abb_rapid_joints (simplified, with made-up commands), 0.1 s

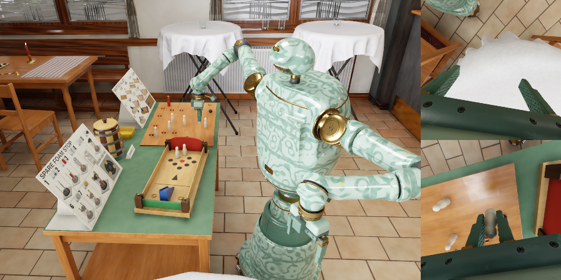R joints 51 120 -80 114 115 -62 41, 204 -585 143, 1 -1 -100, 51 86 -1, 21. L joints 36 94 -34 125 122 -102 65, 336 422 199, 0 0 -100, 0 100 0, 110. Torso joints 340. Base. Camera 868 882 942, -38 -77 -51, -89 45 -2
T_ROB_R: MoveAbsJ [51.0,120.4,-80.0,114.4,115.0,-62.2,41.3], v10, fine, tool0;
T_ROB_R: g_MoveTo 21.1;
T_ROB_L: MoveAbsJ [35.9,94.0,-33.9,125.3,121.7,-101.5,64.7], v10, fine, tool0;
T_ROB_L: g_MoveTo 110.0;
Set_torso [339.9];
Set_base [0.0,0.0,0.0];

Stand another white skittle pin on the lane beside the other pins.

T_ROB_R: MoveAbsJ [47.0,117.0,-71.8,119.3,113.4,-65.4,54.1], v400, fine, tool0;
T_ROB_R: g_MoveTo 0.0;
Set_base [0.0,0.3,0.0];
